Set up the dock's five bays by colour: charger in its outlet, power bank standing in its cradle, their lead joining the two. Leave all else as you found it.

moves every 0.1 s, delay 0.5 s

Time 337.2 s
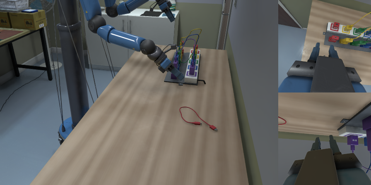C529 R559641543575565489503514599033e450583589 L560603697556582486477499403034e455588710

hold
R500499500500500500500
hold
R500500500
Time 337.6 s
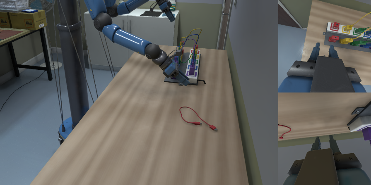C529 R563643535575565488515501599033e456579584 L560603697556582486477499403034e455588710

B502493500
B504482500
B507470500
B510459500
B513450500
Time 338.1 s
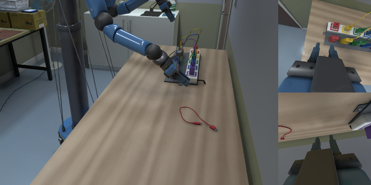C529 R564643535576564488516500599033e456579583 L560603697556582486477499403034e455588710

B515443500
B515440500
B515440500
B514443500
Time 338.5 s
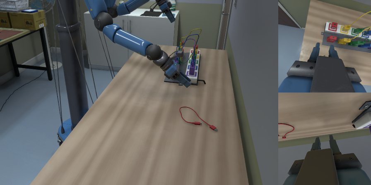C529 R564642529576564487516501599033e456579576 L560603692556582486477499403034e455588703

B513448500
B511455500
B509464500
B507475500
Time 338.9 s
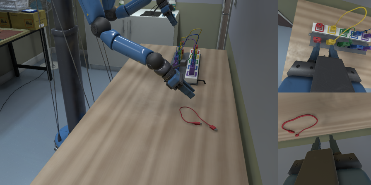C529 R564643498576564488516500599033e456579544 L561603661556582486477500403034e455588670

B504487500
hold
hold
hold
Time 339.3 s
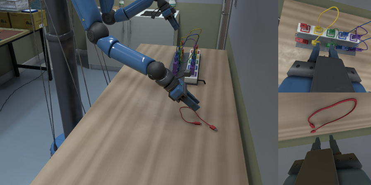C529 R564643477576564488516500599033e457579527 L561603640556582487477500403034e455588653

hold
hold
hold
hold
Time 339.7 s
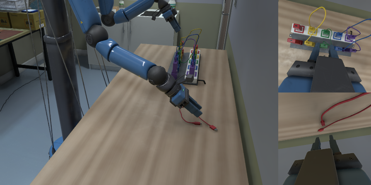C529 R564644469576564488516499599033e457579519 L561603632556582487477500403034e455588646

hold
hold
hold
R500503500
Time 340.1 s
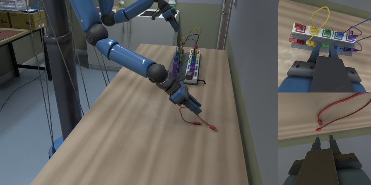C529 R564643471576564488516500599033e457579520 L561603634556582486477499403034e455588646

R500508499
R500513498
R500514498
R500512499
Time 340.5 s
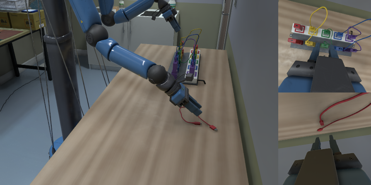C529 R564643471576564488516500599033e457579520 L561603633556582486477499403034e455588646

R500509501
R500504501
hold
hold
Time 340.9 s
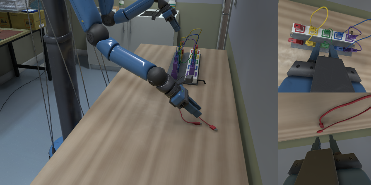C529 R564647470576564488516500599033e459578518 L561603633556582486477500403034e455588646

hold
hold
R499504500
R499508500
